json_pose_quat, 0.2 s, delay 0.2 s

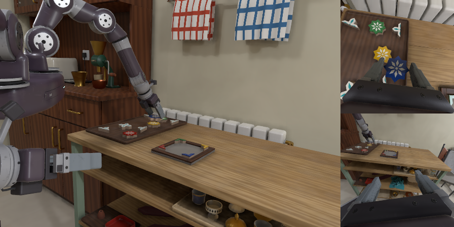R 247 -330 910, 70 66 -26, 71 -64 28, 94. L 512 403 836, 45 36 -81, 62 -79 0, 69. Base. Camera 327 -822 1120, 20 95 -22, 98 -20 4
{"right": {"position": [0.247, -0.330, 0.910], "rotation": [0.141, -0.687, -0.399, -0.591], "gripper": 0.094}, "left": {"position": [0.512, 0.403, 0.836], "rotation": [0.101, -0.901, -0.311, -0.287], "gripper": 0.069}, "base": [0.000, 0.000, 0.000]}

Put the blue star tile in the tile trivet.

{"right": {"rotation": [0.140, -0.687, -0.399, -0.591]}, "left": {"position": [0.531, 0.298, 0.836], "rotation": [0.102, -0.898, -0.316, -0.288], "gripper": 0.059}, "base": [0.000, 0.000, -0.001]}
